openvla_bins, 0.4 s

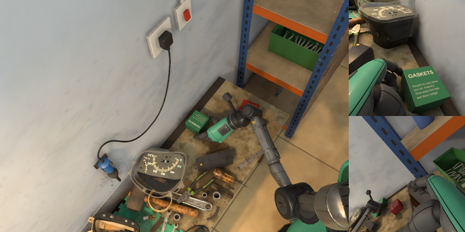R 642 -125 1016, -85 50 14, -38 -79 48, 96, tips 15 -12 123, 21 106 124, 4 106 125, -13 107 122, -28 104 102. L 113 47 1265, -43 -5 90, 62 -74 25, 55, tips 15 1 124, 15 -95 125, 6 -44 74, -10 -40 65, -22 -39 59. Camera 1165, -12 -46 -88

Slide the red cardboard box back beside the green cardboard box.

128 128 128 128 128 128 255 128 128 128 128 128 128 128 128 128 128 128 128 128 128 128 147 124 101 128 127 127 167 128 133 128 128 123 128 128 128 128 128 128 128 128 128 128
